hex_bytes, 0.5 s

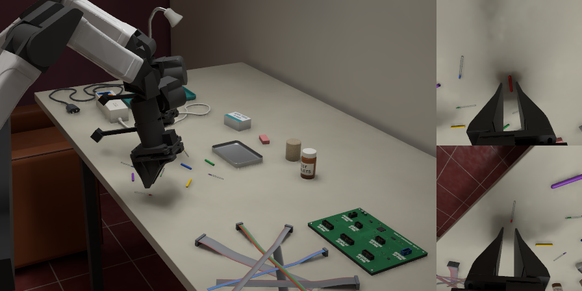R -153 642 1258, 24 97 -7, 32 -1 95, 18. L -183 646 1489, 17 99 0, 17 -3 99, 21. Camera 680, 0 40 92, 100 -1 0

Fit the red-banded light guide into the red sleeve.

82F8099127F3822833C1A81581D9057EE80F7CAB6C
